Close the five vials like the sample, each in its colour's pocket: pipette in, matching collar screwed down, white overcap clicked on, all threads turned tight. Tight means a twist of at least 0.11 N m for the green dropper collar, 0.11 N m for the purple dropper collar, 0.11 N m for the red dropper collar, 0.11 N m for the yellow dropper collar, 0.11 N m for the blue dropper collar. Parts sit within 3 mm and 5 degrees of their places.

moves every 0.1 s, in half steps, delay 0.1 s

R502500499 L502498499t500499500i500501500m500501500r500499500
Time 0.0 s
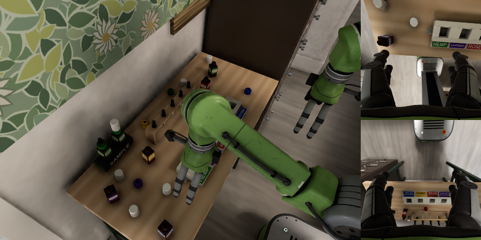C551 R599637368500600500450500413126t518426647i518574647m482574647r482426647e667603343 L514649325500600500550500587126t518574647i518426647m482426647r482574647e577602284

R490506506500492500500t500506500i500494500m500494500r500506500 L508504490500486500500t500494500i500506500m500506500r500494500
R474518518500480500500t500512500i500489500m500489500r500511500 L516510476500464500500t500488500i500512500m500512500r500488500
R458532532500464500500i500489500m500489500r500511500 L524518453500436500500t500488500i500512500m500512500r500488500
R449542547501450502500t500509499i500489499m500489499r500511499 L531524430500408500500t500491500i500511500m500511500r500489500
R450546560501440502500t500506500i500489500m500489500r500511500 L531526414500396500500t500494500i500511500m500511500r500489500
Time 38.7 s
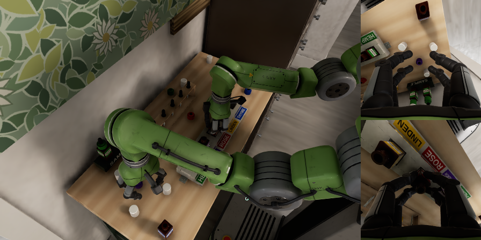C551 R534675385499600499523500403009t519488645i518512645m482511645r482489645e612617384 L478656320500600500418500443034t518525646i518475646m482475646r482525646e550615304

hold
R502500499t500505498i500491497m500492497r500508497 L511504488500484500500
Rt500501500i500499500m500499500r500501500 L520512472500464500500
Rt500499500i500501500m500501500r500499500 L533520452500438500500
Rt500498500i500502500m500502500r500499500 L544526437501418502500
R503500501t500498500i500502500m500502500r500498500 L549530429498408501500
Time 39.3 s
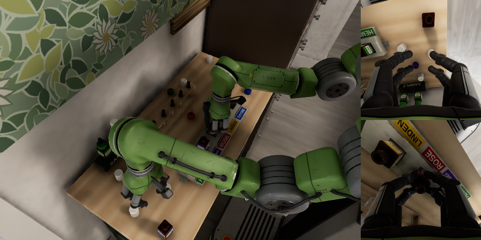C551 R534675385498600499523500403011t519486646i518514646m482512646r482487646e612617384 L482658314500600500435500424034t518525646i518475646m482475646r482525646e555617303

R503494501t500497500i500503500m500503500r500498500 L547530433500410500500
R503474501t500490500i500510500m500511500r500490500 L537524447500428500500
R502450506i500511500r500488500 L526516463499450498500
R504424524502504499500i500508501m500509501r500491501 L516508480497472499500
R509410547502506499500t499498501m500504501
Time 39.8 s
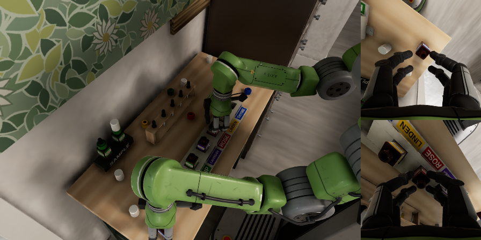C551 R534670385498600499523500403028t519478646i518522646m482521646r482480646e612615384 L492665299500600501500501400034t518525646i518475646m482475646r482525646e566623300

R516420574500510500500 L504500499500498500500
R524442597499512498500 L503498501
R530466610501514497500
R536484615502516499500t500499500
R542496616502516499500
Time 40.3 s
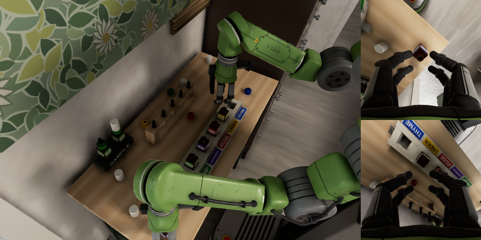C551 R538653406499600499514500401034t518476647i518525647m482525646r482475647e612609386 L493666298500600500505500400034t518525646i518475646m482475646r482525646e567623300

R546500616502516499500
R549504614502516499500
R554504610502516499500
R559504607502516499500
R564506604502516499500
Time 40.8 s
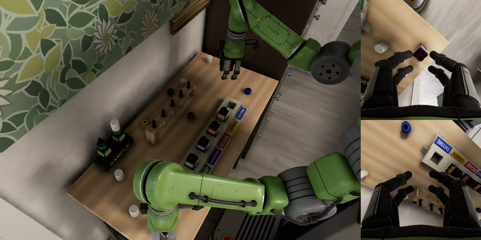C551 R550653436499600499499499400035t518475647i518525647m482525646r482475647e611608392 L493666298500600500505500400034t518525646i518475646m482475646r482525646e567623300

R568508599502516499500
R568508592503516498500
R554508570503512498500
R537510545502508499500
R522506522
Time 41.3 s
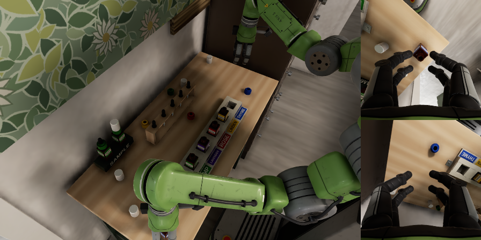C551 R566655460499600500486500401035t518475647i518525647m482525646r482475647e611607399 L493665298500600500505500400034t518525646i518475646m482475646r482525646e567623300

hold
hold
hold
hold
hold
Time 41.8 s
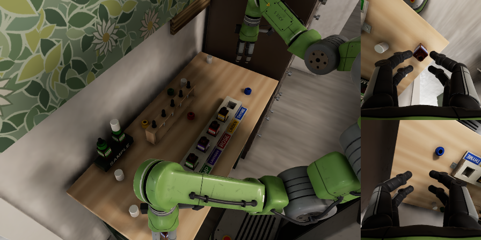C551 R569655463500600500484500401035t518475647i518525647m482525646r482475647e611608400 L493665298500600500505500400034t518525646i518475646m482475646r482525646e567623300

R501500497
hold
R502500499
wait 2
L500514500500498500500
L498528501500496500500
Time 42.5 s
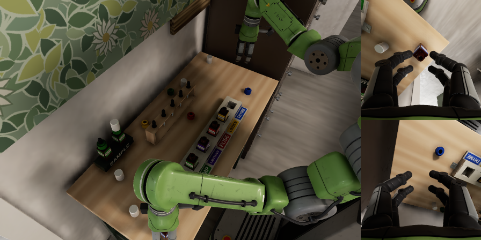C551 R569656463500600500484500401035t518475647i518525647m482525646r482475647e611608400 L493665298500600500505500400034t518525646i518475646m482475646r482525646e567623300

L498536501500496500500
Re500488500 L502538499e503508501
L501536497e507512500
L502532499
L502518499
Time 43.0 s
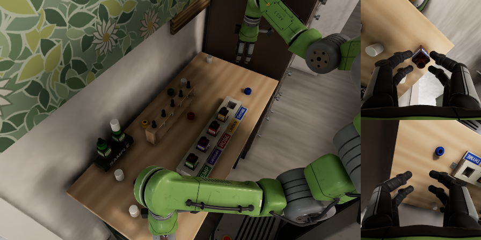C551 R569656463500600500484500401035t518475647i518525647m482525646r482475647e611606400 L492675298500600500507500400034t518525646i518475646m482475646r482525646e568625300

hold
L502500499
hold
Lt500498500i500502500m500502500r500498500
Lt500492500i500508500m500507500r500492500
Lt500489500i500512500m500511500r500489500
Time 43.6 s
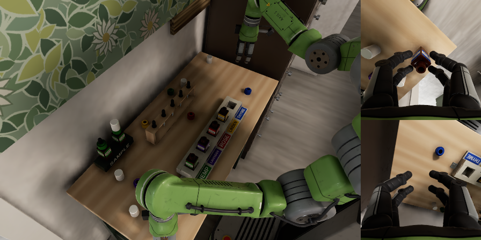C551 R569656463500600500484500401035t518475647i518525647m482525646r482475647e611607400 L492677298500600500507500400033t518524646i518476646m482476646r482524646e569626300

Lt500489500i500512500m500511500r500489500
Lt500498500i500501500m500504500r500496500
Lt500497499i500506498m500504499r500495498
Lt500494497i500510495m500508496r500491496
Li500510496
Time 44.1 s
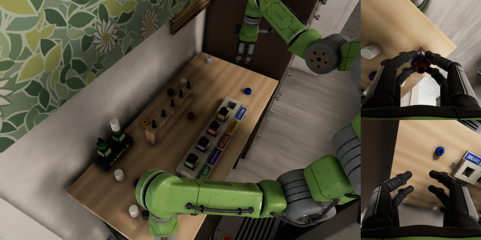C551 R569656463500600500484500401035t518475647i518525647m482525646r482475647e611607400 L492677298500600500507500400013t518515646i518485646m482486646r482514646e569626300

L502494499t500493497i500510496m500509496r500491496
L504472507i500510496r500490496
L512448518
L528434549500498500500t500493497i500511496m500509497r500490496
L544430581500496500500t500492497i500513495m500511496r500488495
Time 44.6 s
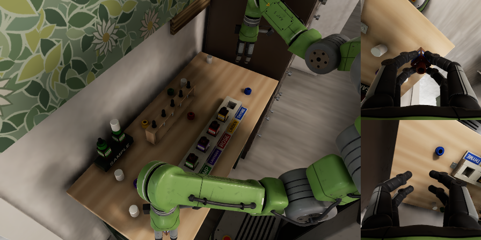C551 R569656463500600500484500401035t518475647i518525647m482525646r482475647e611607400 L494670301500600500507500400010t519513645i518487645m482487645r482512645e569625300

L555440600500496500500t500490496i500515494m500513495r500486494
L560452609500496500500i500515493m500513494r500485493
L561462613502496499500
L559470614502496499500
L561474613502496499500
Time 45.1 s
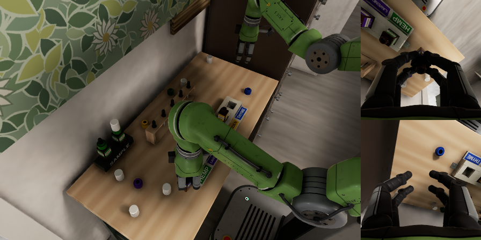C551 R569656463500600500484500401035t518475647i518525647m482525646r482475647e611607400 L508657329499600499511499401008t519512645i518488645m482488644r482512645e574622298

L562476615503496498500
L565478615503496498500
L563478616502496499500
L563478616502496499500
L563478616502496499500
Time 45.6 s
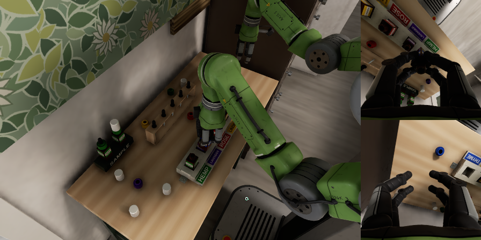C551 R569656463500600500484500401035t518475647i518525647m482525646r482475647e611607400 L525651360499600499515499401008t519512645i518488645m482488644r482512645e568617301

L563480616503496498500
L563484616503496498500
L563490616502496499500
L563496616502496499500
L562508615503496501500
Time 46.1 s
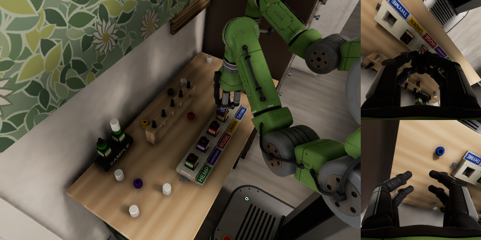C551 R569656463500600500484500401035t518475647i518525647m482525646r482475647e611607400 L541647391500600498518498402008t519512645i518488645m482488644r482512645e562612321

L561524613504496499500
L554550599504496499500
L544572581
R499498496 L528574549
L513562520503498498500
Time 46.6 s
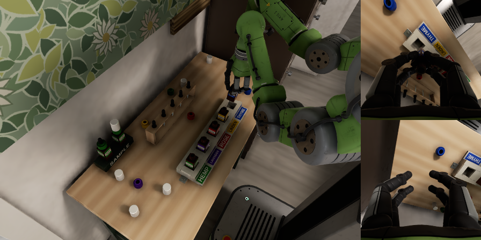C551 R569656463500600500484500401035t518475647i518525647m482525646r482475647e611607400 L555660417499600498521498402008t519512645i518488645m482488644r482512645e564615343

L504538502
L501514497
hold
hold
hold
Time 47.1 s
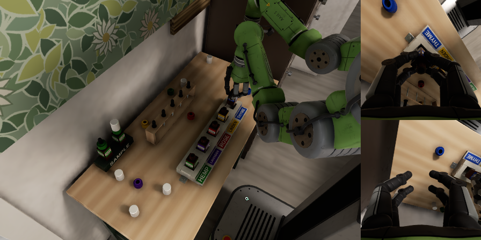C551 R569656463500600500484500401035t518475647i518525647m482525646r482475647e611607400 L556667419500600499522499402008t519512645i518488645m482488644r482512645e564616343

L499510498
L501520497
L499524496
L501524497
L501524497
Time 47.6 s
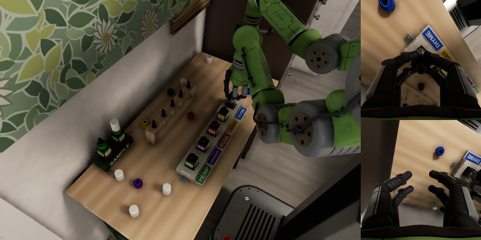C551 R569656463500600500484500401035t518475647i518525647m482525646r482475647e611607400 L555671419500600499522499403008t519512645i518488645m482488644r482512645e564617343

L501522497
L501512497
hold
hold
Lt499490495i501515493m501512495r501486494
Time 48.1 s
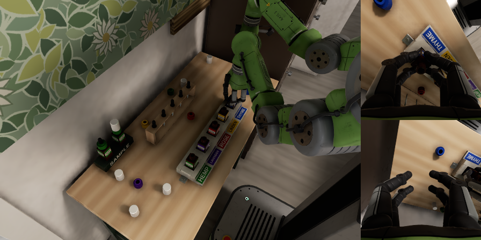C551 R569656463500600500484500401035t518475647i518525647m482525646r482475647e611607400 L556675419500600499522499402008t519512645i518488645m482488644r482512645e564617342

Lt499492497i501511496m501509497r501489496
L499500498t500497499i500504499m500503499r500496499
Lt500501500i500499500m500499500r500501500
Lt500501500r500501500
L501498497t500502500i500499500m500499500r500502500
Lt500502500i500498500m500498500r500502500
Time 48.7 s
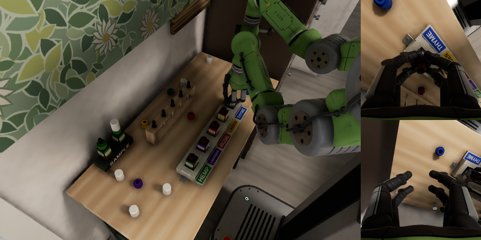C551 R569656463500600500484500401035t518475647i518525647m482525646r482475647e611607400 L555675419500600500522500402012t519514646i518486646m482487645r482513645e564617342

L501492497t500506500i500493500m500494500r500506500
L499474498t500511500i500489500m500489500r500511500
L493454497501502502500t500509501i500491501m500491501r500510501
L468434492501508502500t500505501r500506501
L439426488500512500500m500497501
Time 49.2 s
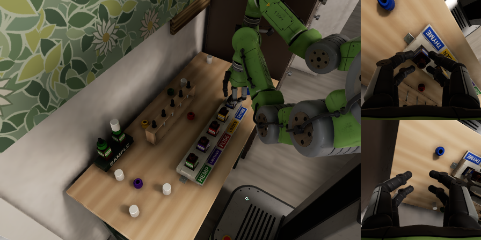C551 R569656463500600500484500401035t518475647i518525647m482525646r482475647e611607400 L555670419500600500522500402031t519524646i518477646m482478645r482523646e564617343

L411438485499516498500
L395460483499520498500
L385478483498524501500
L382488482499524503500
L384498481498522501500
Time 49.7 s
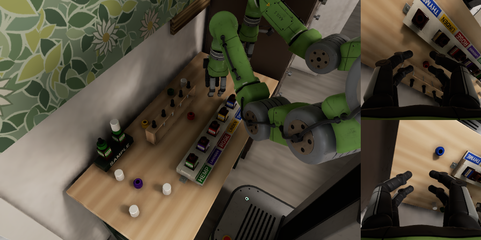C551 R569656463500600500484500401035t518475647i518525647m482525646r482475647e611607400 L531657416500600500505500400033t519525647i518476647m482475646r482525646e555613344

L386504480500522500500
L387508482501522502500
L393510480501522502500
L412508484501518502500
L437506489501512502500
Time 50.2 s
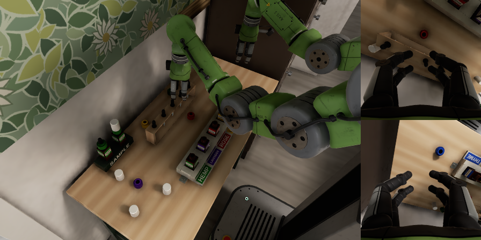C551 R569656463499600500484500401035t518475647i518525647m482525646r482475647e612607400 L501659411500600500485500401033t519525647i518476647m482475646r482525646e541608346

L467504493501506502500
hold
L501498497
hold
hold
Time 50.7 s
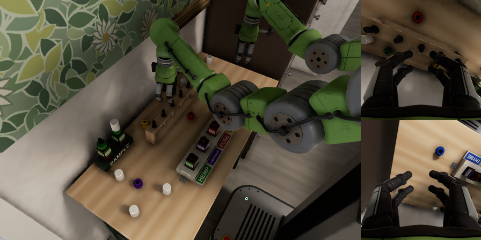C551 R569656463500600500484500401035t518475647i518525647m482525646r482475647e612607400 L492660410500600500479500402033t519525647i518476647m482475646r482525646e536605347

hold
L501514497
L502530496
L502536496
L501530497
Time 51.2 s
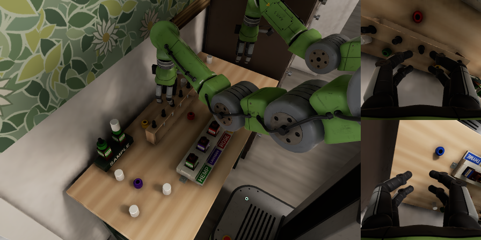C551 R569656463500600500484500401035t518475647i518525647m482525646r482475647e611607400 L492663410500600500479500402033t519525647i518476647m482475646r482525646e536606347

L501518497
hold
hold
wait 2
Lt500497500i500503500m500502500r500498500
Lt500491500i500508500m500507500r500492500
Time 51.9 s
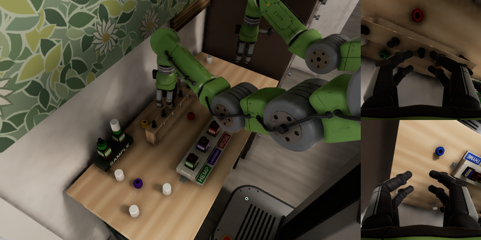C551 R569656463500600500484500401035t518475647i518525647m482525646r482475647e612607400 L492668410500600500479500402033t519525647i518476647m482475646r482525646e536607347

Lt500488500i500512500m500511500r500488500
Lt500488500i500512500m500511500r500488500
Lt500495500i500505500m500509500r500495500
Lt500496500i500505500m500504500r500495500
Lt500498499i500504499r500498500
